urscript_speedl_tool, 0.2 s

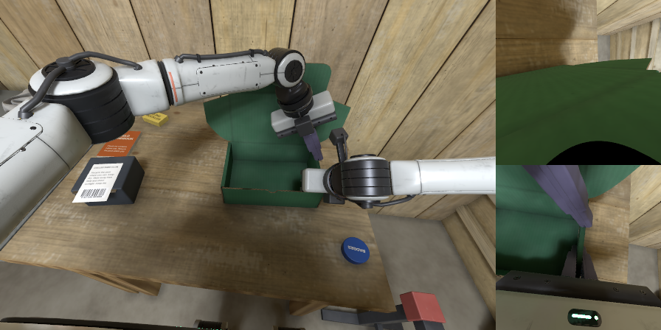R 183 460 323, 3 83 55, 100 0 -6, 9. L 186 391 369, 47 88 0, 88 -47 -5, 0. Base. Camera 479, 0 76 65, 100 0 0

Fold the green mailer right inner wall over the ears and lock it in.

speedl(in_tool([0.007, 0.000, -0.002, 0.00, 0.00, 0.00]), a=5) # right
rq_move(202) # right
speedl(in_tool([0.000, 0.000, 0.000, 0.00, 0.00, 0.00]), a=5) # left
rq_move(254) # left
set_base([0.000, 0.000, 0.00])
